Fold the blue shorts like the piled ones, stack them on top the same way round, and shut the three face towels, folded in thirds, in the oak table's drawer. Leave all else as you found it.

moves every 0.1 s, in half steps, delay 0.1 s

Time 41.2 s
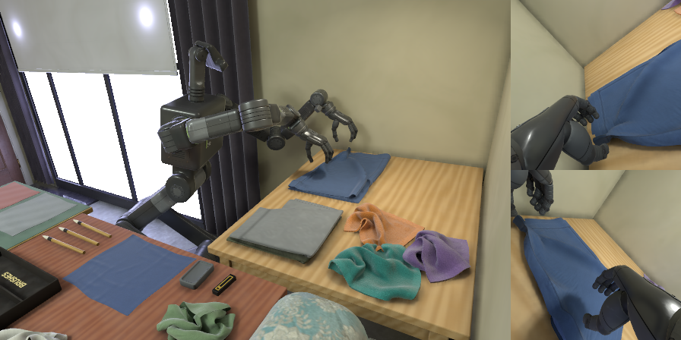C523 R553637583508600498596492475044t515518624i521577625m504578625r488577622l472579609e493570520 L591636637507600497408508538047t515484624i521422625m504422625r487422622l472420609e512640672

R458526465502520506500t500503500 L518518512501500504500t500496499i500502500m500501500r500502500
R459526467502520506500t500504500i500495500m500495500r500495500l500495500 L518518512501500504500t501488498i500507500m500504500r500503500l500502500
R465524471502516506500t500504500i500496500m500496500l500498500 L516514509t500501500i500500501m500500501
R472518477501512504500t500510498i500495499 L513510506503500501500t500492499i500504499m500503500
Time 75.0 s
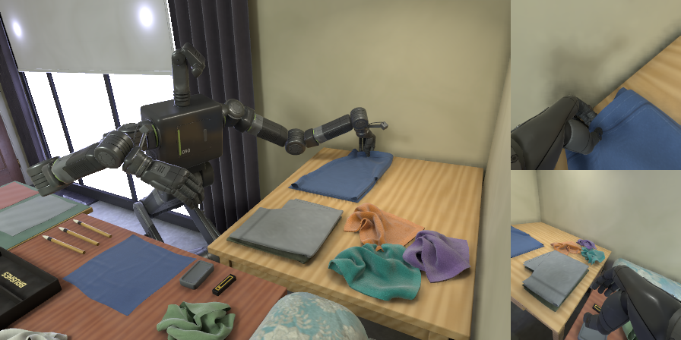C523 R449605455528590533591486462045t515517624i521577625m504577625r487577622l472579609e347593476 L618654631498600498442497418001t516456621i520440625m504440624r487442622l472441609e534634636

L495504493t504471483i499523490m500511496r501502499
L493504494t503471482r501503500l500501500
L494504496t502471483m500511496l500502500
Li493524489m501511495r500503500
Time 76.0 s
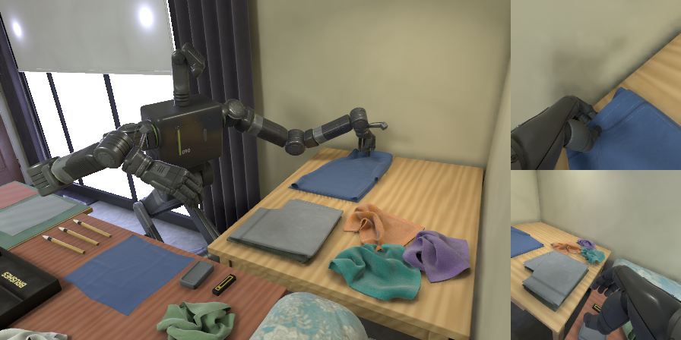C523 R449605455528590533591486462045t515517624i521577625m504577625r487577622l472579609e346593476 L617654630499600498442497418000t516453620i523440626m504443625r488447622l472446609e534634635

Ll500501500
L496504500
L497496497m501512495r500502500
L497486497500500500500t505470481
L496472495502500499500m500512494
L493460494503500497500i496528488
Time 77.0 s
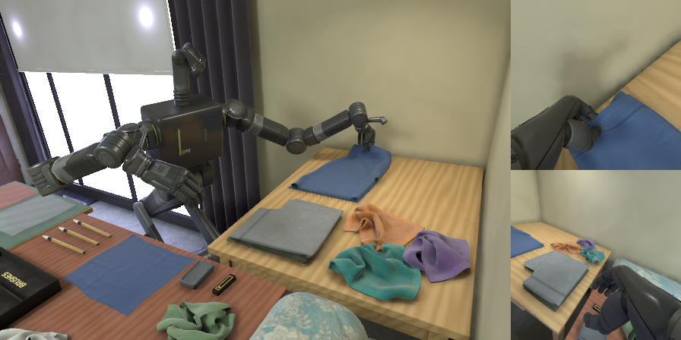C523 R449605455528590533591486462045t515517624i521577625m504577625r487577622l472579609e346593476 L616644628500600500442500419000t516453620i523440627m503443625r488448622l472447609e536631634

L489458483505502496500m502512494
L487458484505502496500t505469480m502513494r500502499l500501500
L486460480503502497500
L486460480503504497500
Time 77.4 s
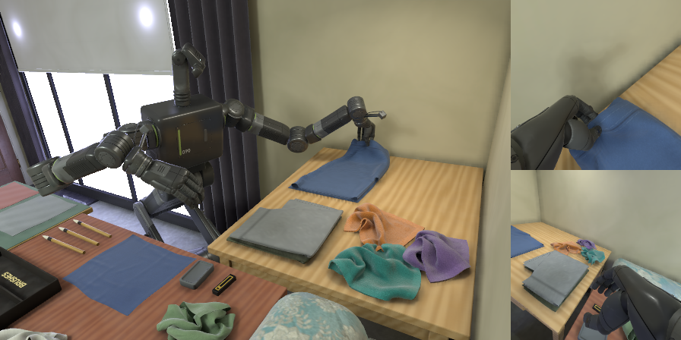C523 R449605455528590533591486462045t515517624i521577625m504577625r487577622l472579609e346593476 L614637624502600503441504420000t516452621i523439627m504443626r487449622l472448609e537630633

L488466479503504497500i497530486r500501500e502502471
L488474485e499512453
L492486490i497530486e497512458
hold
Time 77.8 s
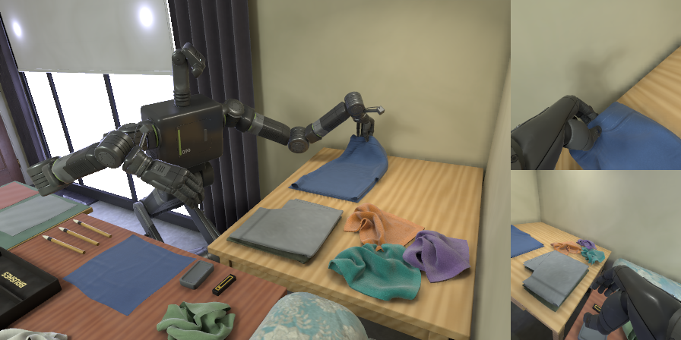C523 R449605455527590533591486462045t515517624i521577625m504577625r487577622l472579609e346593476 L612631621504600505439506421000t516452621i522439627m504443626r487450622l472449609e537631626

hold
hold
hold
hold
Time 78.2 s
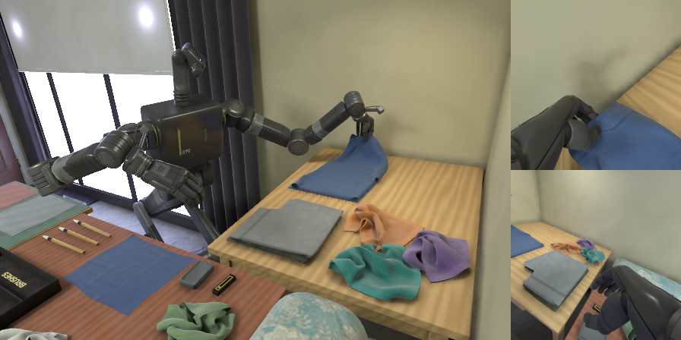C523 R449605455528590533591486462045t515517624i521577625m504577625r487577622l472579609e346593476 L612631621504600505439506421000t516452621i522439627m504443626r487450622l472449609e537631626

L495490493504500499500e499502486
L490480487505500496500e498506468
L483470479507500495500e496508450
L481464473509500495500e495506444
L479458469510500492500e495502442
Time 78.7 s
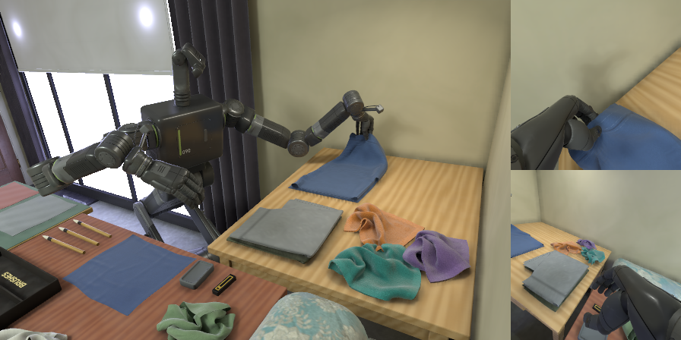C523 R449605455527590533591486462045t515517624i521577625m504577625r487577622l472579609e346593476 L610628619506600508439510421000t516452621i522439627m504443626r487450622l472449609e536632621

L479458469510500492500e493500445
L480458471510500492500e493498449
L480460471510500494500e495494455
L479460469510500492500e495494459
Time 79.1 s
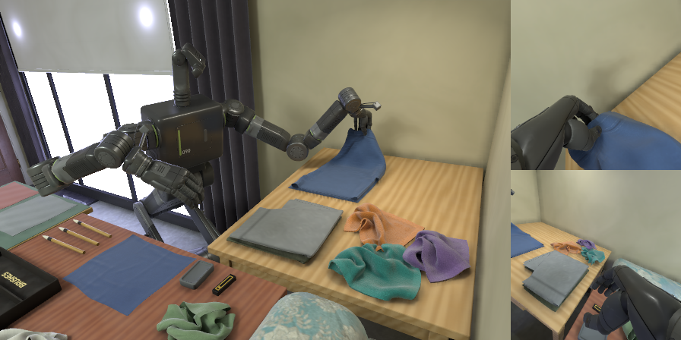C523 R449605455528590533591486462045t515517624i521577625m504577625r487577622l472579609e346593476 L607621613511598514440518422000t516452621i522439627m504443626r487450622l472449609e535632611

L479460469510500492500e496492461
L481460469510500492500e494492462
L483462472510500494500e494490464
L484468476509500495500e495490470
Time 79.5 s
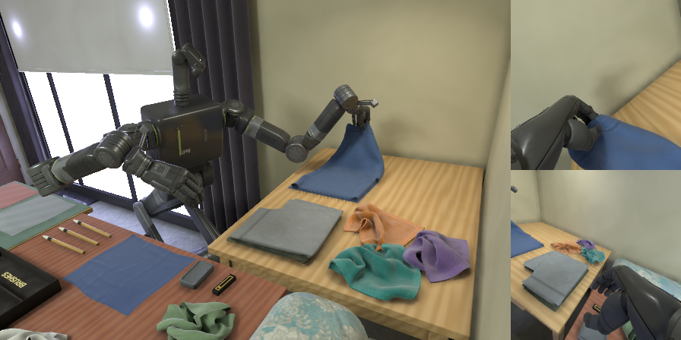C523 R449605455528590533591486462045t515517624i521577625m504577625r487577622l472579609e346593476 L603613606517596521441527424000t516452621i522439627m504443626r487450622l472449609e534630601

L486474482505500496500e498492477
L492484490t505469480
hold
hold
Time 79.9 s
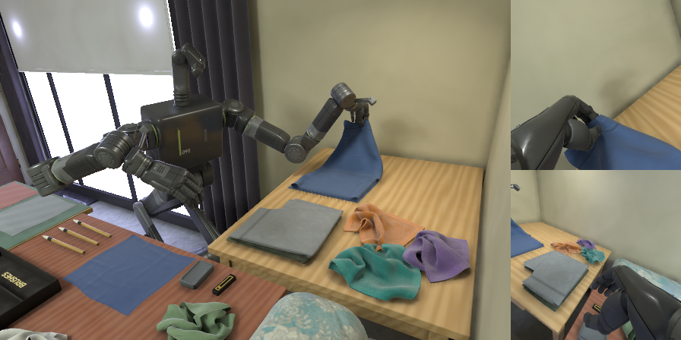C523 R449605455528590533591486462045t515517624i521577625m504577625r487577622l472579609e346593476 L601609603519595524442531425000t516452621i522439627m504443626r487450622l472449609e533629599

L499498503
hold
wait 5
L504506509498500501500e495504491
L510516520497500503500e490506485
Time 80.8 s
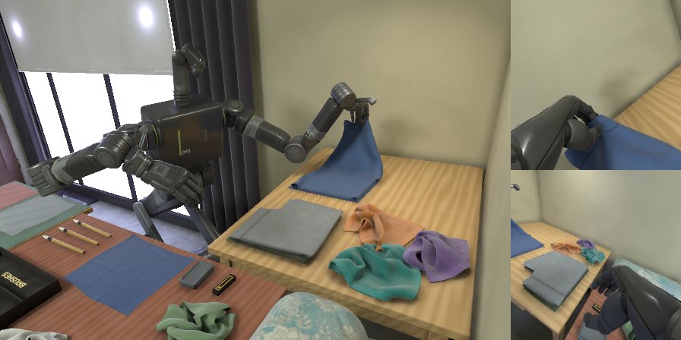C523 R449605455528590533591486462045t515517624i521577625m504577625r487577622l472579609e346593476 L602609604519595524442530424000t516452621i522439627m504443626r487450622l472449609e533629598

L516528530493500505500e486510482
L519534538490500506500e490508485
L520542540488500509500e490508487
L520542540488500509500e492504486
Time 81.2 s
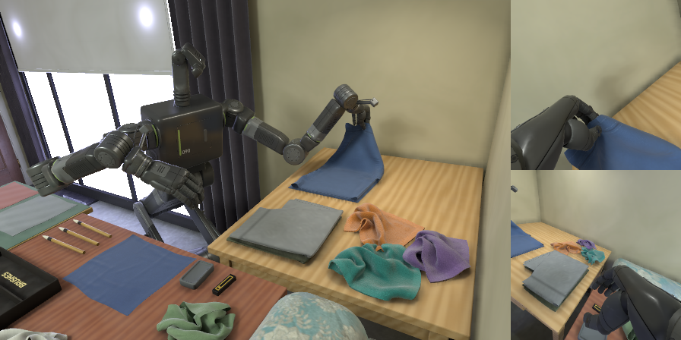C523 R449605455528590533591486462045t515517624i521577625m504577625r487577622l472579609e346593476 L605614609515597519441524423000t516452621i522439627m504443626r487450622l472449609e532631596

L521542537490500508500e492500486
L521544537490500508500e495498487
L518546536490500508500e499500498
L518546534488500507500
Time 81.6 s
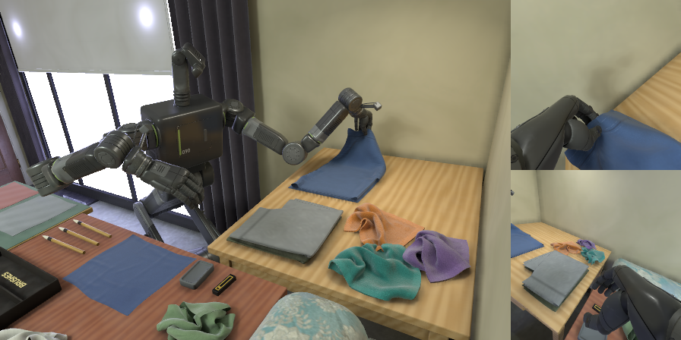C523 R449605455528590533591486462045t515517624i521577625m504577625r487577622l472579609e346593476 L609625616508599511439514422000t516452621i522439627m504443626r487450622l472449609e530631593

L518546534490498506500
L518546534490498506500
L517548532492498507500
L517546532493496505500
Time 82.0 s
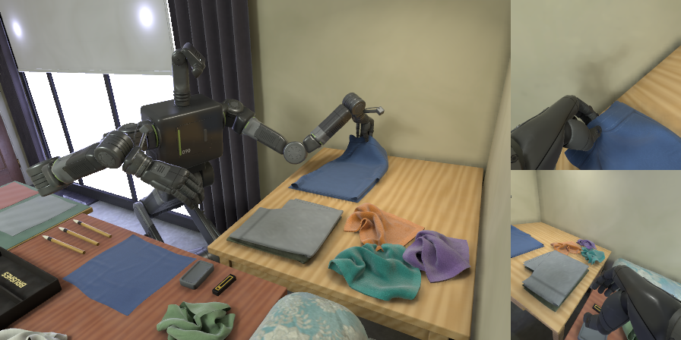C523 R449605455528590533591486462045t515517624i521577625m504577625r487577622l472579609e346593476 L612633621504600505440506421000t516452621i522439627m504443626r487450622l472449609e531632596

L516548530495496504500
L513550529495496504500
L511552524493498505500
L509552518493498503500
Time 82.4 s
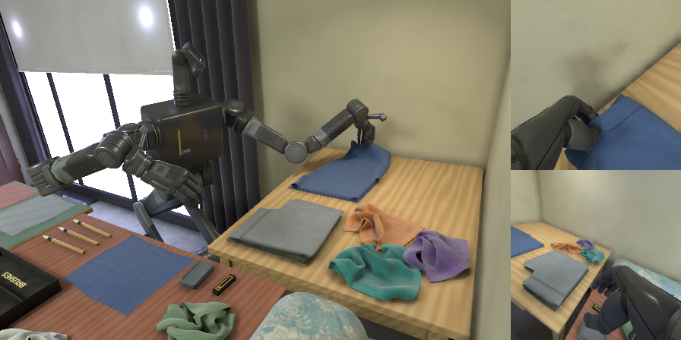C523 R449605455528590533591486462045t515517624i521577625m504577625r487577622l472579609e346593476 L615644627500600501442501419000t516452621i522439627m504443626r487450622l472449609e532633600

L505546513494498502500
L501536508494500502500
L500520504496500501500
hold
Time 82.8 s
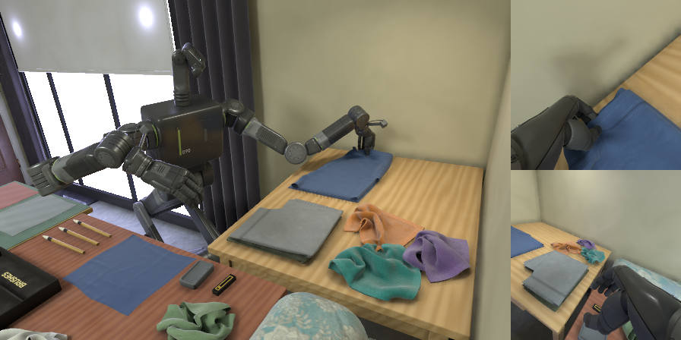C523 R449605455528590533591486462045t515517624i521577625m504577625r487577622l472579609e346593476 L616651629499600497442497419000t516452621i522439627m504443626r487450622l472449609e531635602

hold
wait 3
L501496502t505471482i497527488m501511494r500498500l500498501
Lt502492495i498511495m500498498r499487502l496488503
L501494504t499524504i498487499m500486500r499475502l499476502
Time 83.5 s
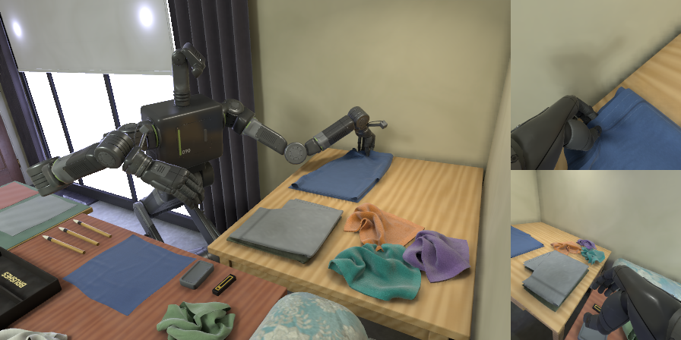C523 R449605455528590533591486462045t515517624i521577625m504577625r487577622l472579609e346593476 L616652629498600497442497419000t516452621i523439627m504443626r487449622l472447610e531635602

L500494504t499540504i498480499m500475500r500468500l501473500
L500494506t500542503i499474499m501476500r501477498l502480498
L500494506t500523500i500485499m500484499l501487498
Lt500511498m500494499l501493498
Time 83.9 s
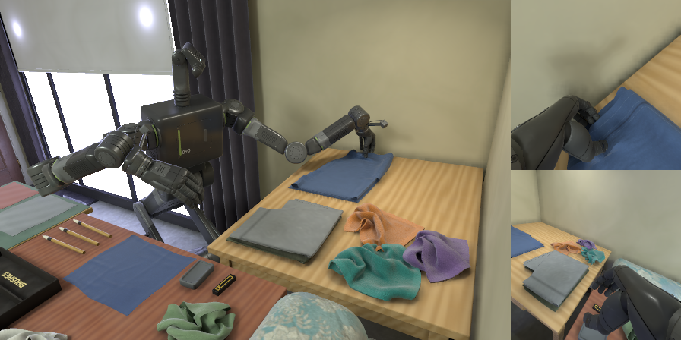C523 R449605455528590533591486462045t515517624i521577625m504577625r487577622l472579609e346593476 L617651629498600497442497419050t515486625i521420626m504420626r487418623l472419611e532635603

L501494504t500502500m500499500l501496499
L501494504t500499500
L502494506t500497500i500501500
L500496506
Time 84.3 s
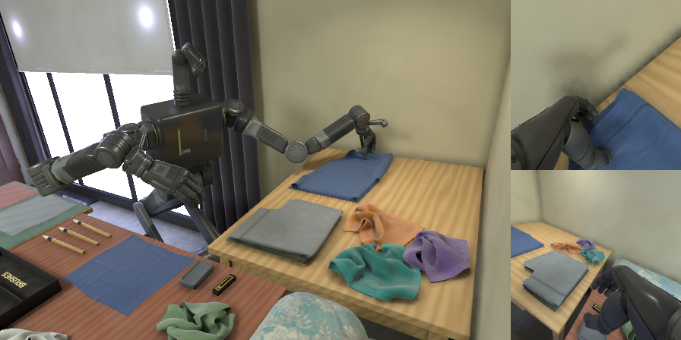C523 R449605455528590533591486462045t515517624i521577625m504577625r487577622l472579609e346593476 L617651630498600497442497419064t515494624i521414625m504415625r487414622l472412609e532634603

L500496506t500499500
L500494504
L501494504
L501494504
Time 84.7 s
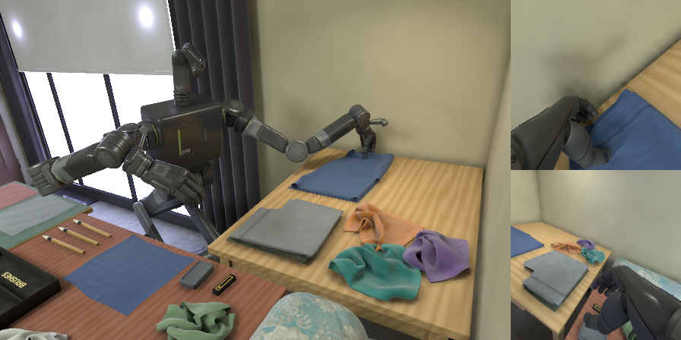C523 R449605455528590533591486462045t515517624i521577625m504577625r487577622l472579609e346593476 L618650631498600497442497419062t515492624i521415625m504415625r487414622l473412609e533634604

L500496504
L500496504
hold
hold
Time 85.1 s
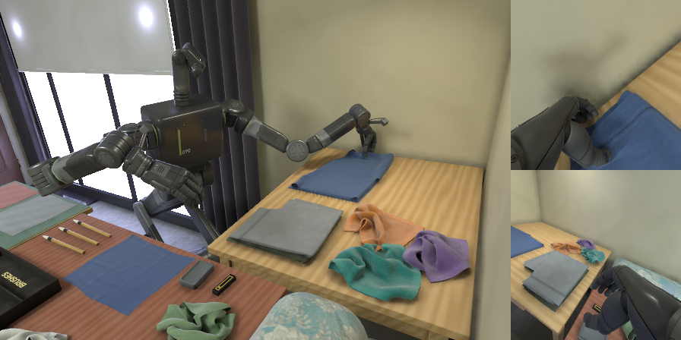C523 R449605455528590533591486462045t515517624i521577625m504577625r487577622l472579609e346593476 L618650632498600497442497419062t515492624i521415625m504415625r487414622l473412609e533633604

L498498501
hold
L498490501502500499500
L499476503506500498500
L500464504507500495500
L500460506509500495500
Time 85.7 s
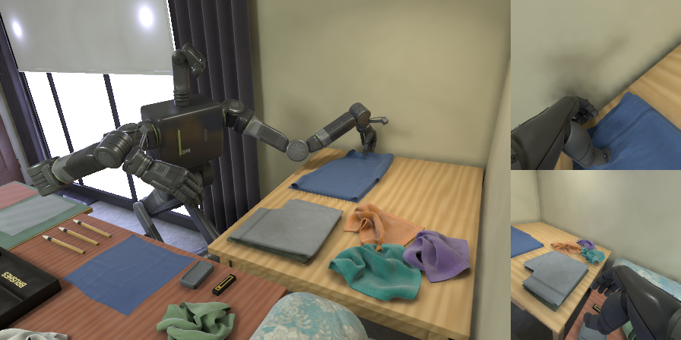C523 R449605455528590533591486462045t515517624i521577625m504577625r487577622l472579609e346593476 L618647632499600499442499419062t515492624i521415625m504415625r487414622l473412609e533633604

L500468506507500495500
hold
hold
L498498501
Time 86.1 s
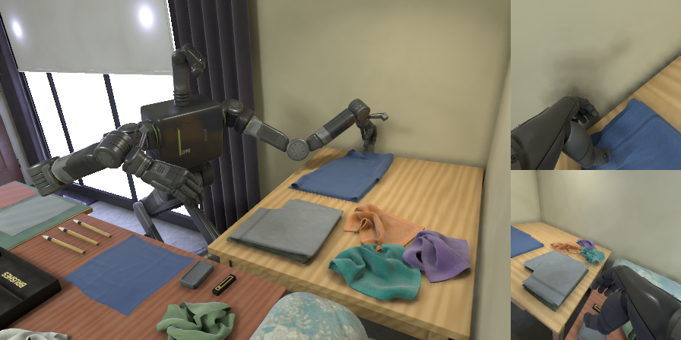C523 R449605455528590533591486462045t515517624i521577625m504577625r487577622l472579609e346593476 L619643633502600503442503419062t515492624i521415625m504415625r487414622l473412609e534632604

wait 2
L500504500
L503512501498498501500
L504522500496496501500
L507526502494496502500
L505528502494496502500
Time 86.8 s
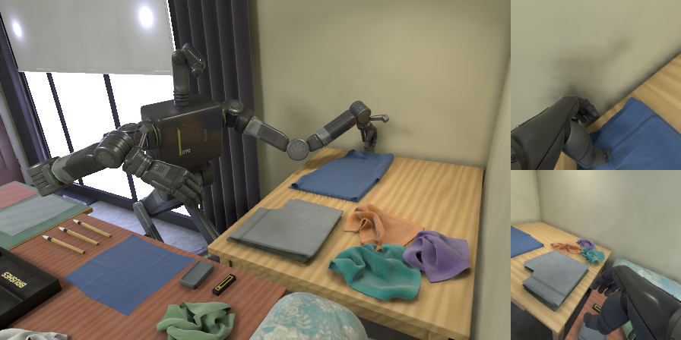C523 R449605455528590533591486462045t515517624i521577625m504577625r487577622l472579609e346593476 L619647633501600501443501418062t515492624i521415625m504415625r487414622l473412609e534632604

L503528503495496504500
L501530502
L500528500498500501500
L498526501
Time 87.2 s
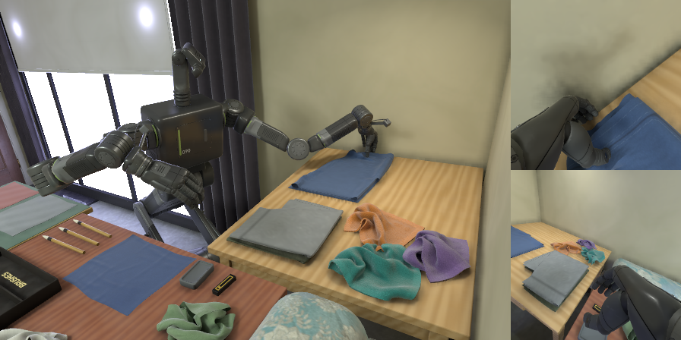C523 R449605455528590533591486462045t515517624i521577625m504577625r487577622l472579609e346593476 L620652633499600499445498417062t515492624i521415625m504415625r487414622l473412609e534632605

L498518501
L498510501
hold
Lt500499501
